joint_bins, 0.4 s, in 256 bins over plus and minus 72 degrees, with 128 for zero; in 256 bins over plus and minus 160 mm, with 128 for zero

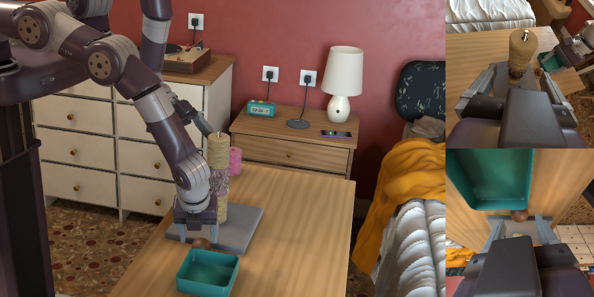R joints -1 88 8 51 33 41 46, 536 -98 74, -6 35 -93, -95 -31 -5, 64. L joints -16 36 58 98 0 -68 0, 456 75 223, 79 -23 -56, -28 -96 0, 94. Torso joints 917. Base. Camera 963 -1058 776, -33 85 -41, 92 38 4

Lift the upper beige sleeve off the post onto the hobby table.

124 144 123 113 127 130 133 174 128 128 128 128 128 128 128 255 128 128 128 128
